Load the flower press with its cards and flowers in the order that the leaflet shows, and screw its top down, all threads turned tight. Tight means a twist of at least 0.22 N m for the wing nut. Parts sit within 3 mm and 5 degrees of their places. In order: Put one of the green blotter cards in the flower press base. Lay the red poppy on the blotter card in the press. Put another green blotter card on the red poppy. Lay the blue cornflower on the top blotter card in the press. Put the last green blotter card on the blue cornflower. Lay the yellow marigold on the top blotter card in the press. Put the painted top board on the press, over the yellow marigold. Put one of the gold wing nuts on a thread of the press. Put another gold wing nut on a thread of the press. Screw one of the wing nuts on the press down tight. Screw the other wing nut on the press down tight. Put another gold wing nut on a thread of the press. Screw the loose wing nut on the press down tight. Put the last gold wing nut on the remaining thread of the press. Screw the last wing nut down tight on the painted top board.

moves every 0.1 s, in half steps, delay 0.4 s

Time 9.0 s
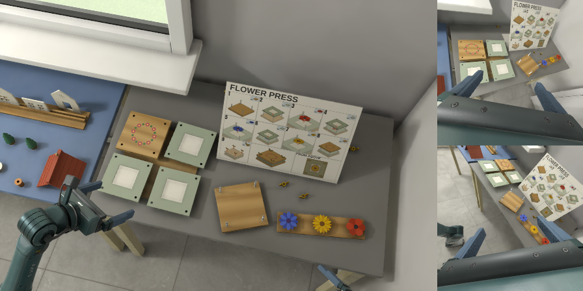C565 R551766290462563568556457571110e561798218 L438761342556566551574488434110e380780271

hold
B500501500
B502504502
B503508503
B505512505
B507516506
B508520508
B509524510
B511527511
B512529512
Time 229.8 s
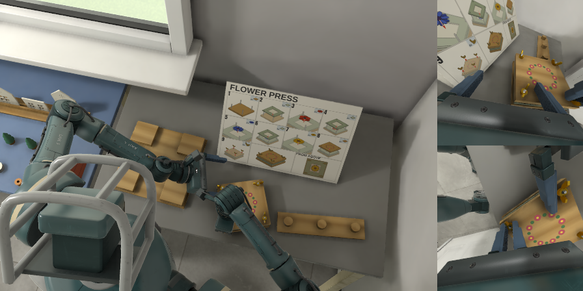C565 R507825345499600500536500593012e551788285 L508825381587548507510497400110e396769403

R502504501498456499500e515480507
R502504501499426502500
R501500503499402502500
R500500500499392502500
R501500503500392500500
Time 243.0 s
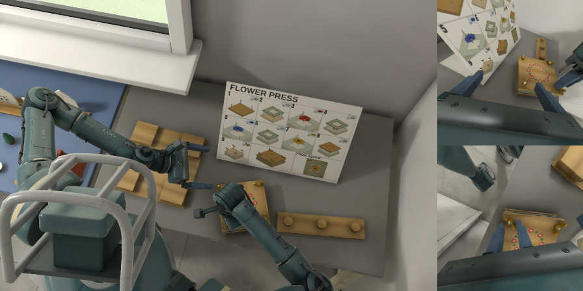C565 R509819345500600500454500589026e560775288 L491811385586550509510501400110e378754403

R536480492
R516490497
hold
hold
hold
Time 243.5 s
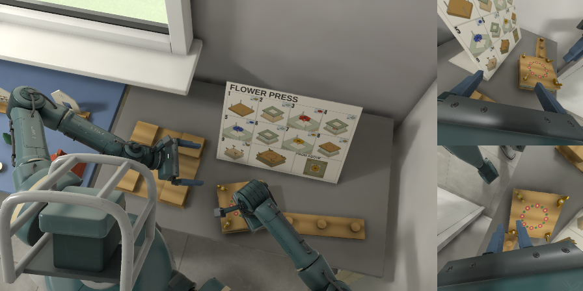C565 R524807341500600500454500589026e567766280 L488810386586550509509501400110e375752403

hold
hold
hold
hold
hold
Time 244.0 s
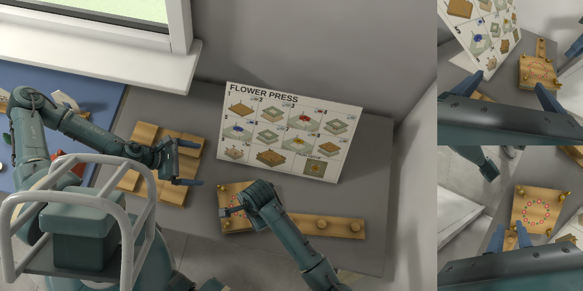C565 R525806341500600500454500589026e567765280 L488810386586550509510501400110e375752403

hold
hold
hold
hold
hold
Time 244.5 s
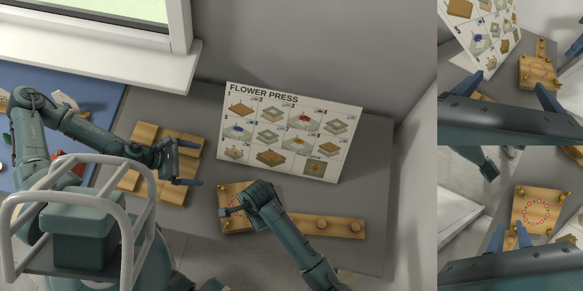C565 R525806341500600500454500589026e567765280 L488810386586550509510501400110e375752403

done
